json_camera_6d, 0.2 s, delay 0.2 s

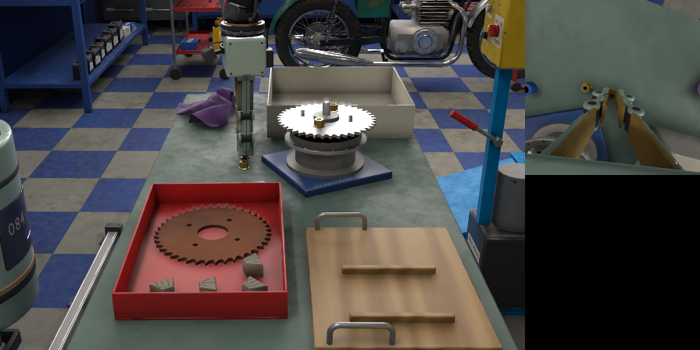R -38 -69 1454, 1 91 40, -13 -40 91, 16. Camera 561, -1 -91 -41
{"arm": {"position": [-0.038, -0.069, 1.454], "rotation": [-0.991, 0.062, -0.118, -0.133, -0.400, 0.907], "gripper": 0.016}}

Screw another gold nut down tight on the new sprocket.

{"arm": {"position": [-0.028, -0.113, 1.428], "rotation": [-0.892, 0.193, -0.409, -0.452, -0.360, 0.816], "gripper": 0.010}}
